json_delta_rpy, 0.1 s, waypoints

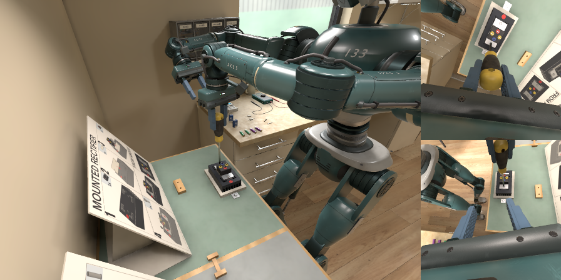R 406 -285 265, -19 70 -68, 97 26 -1, 54. L 409 -120 216, 0 0 -100, 97 24 0, 32. Base. Camera 647 416 528, -31 -79 -54, -92 39 -5

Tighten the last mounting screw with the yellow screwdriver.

{"right": {"position": {"x": 0.9, "y": -0.4, "z": 0.0}, "rotation": {"roll": -0.2, "pitch": -0.5, "yaw": 0.6}}, "left": {"position": {"x": 0.3, "y": 0.4, "z": -2.0}, "rotation": {"roll": 0.0, "pitch": 0.0, "yaw": -26.5}, "grip": 0.01}, "base": {"forward": 0.2, "left": 0.5, "turn_left": 0.0}}
